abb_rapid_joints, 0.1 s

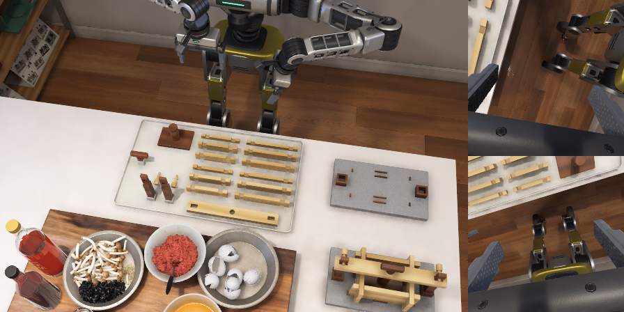R joints 133 12 -102 79 -49 97 -115, 403 -16 358, 0 0 -100, 0 -100 0, 110. L joints 107 65 -93 127 -62 83 -17, 314 176 197, -12 -31 -94, -97 -16 18, 110. Torso joints 483. Base. Camera 1296 356 1432, -48 -16 -86, -25 97 -4
T_ROB_R: MoveAbsJ [133.1,12.5,-101.9,79.3,-48.6,96.7,-115.2], vmax, fine, tool0;
T_ROB_R: g_MoveTo 110.0;
T_ROB_L: MoveAbsJ [106.7,65.2,-93.1,126.7,-62.3,82.8,-17.1], vmax, fine, tool0;
T_ROB_L: g_MoveTo 110.0;
Set_torso [482.7];
Set_base [0.0,0.0,0.0];

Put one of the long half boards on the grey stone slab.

T_ROB_L: MoveAbsJ [111.0,63.3,-96.7,126.6,-67.8,87.6,-17.9], vmax, fine, tool0;
